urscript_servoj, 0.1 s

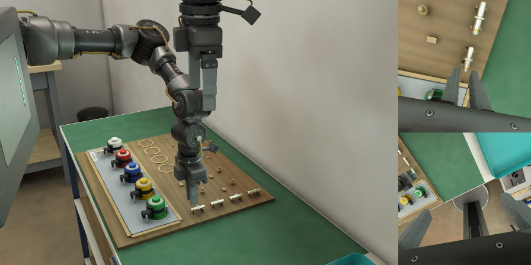R joints 151 -4 -135 103 -29 50 -160, 457 -31 1308, 0 0 -100, 0 -100 0, 110. L joints 83 31 -120 98 -58 -12 -10, 486 256 890, 2 1 -100, 25 -97 0, 15. Torso joints 872. Base. Camera 317 -689 1539, 18 89 -42, 98 -21 -1
servoj([2.6322, -0.0619, -2.3514, 1.7982, -0.4978, 0.8674, -2.7939]) # right
rq_move(0) # right
servoj([1.4524, 0.5472, -2.0873, 1.7123, -1.0088, -0.2055, -0.1747]) # left
rq_move(219) # left
set_torso([0.872])
set_base([0.000, 0.000, 0.0000])

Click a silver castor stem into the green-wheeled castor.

servoj([2.6329, -0.0594, -2.3517, 1.8011, -0.4974, 0.8663, -2.7944]) # right
servoj([1.4508, 0.5321, -2.0832, 1.6677, -1.0148, -0.1586, -0.1963]) # left
set_base([0.000, 0.000, 0.0006])
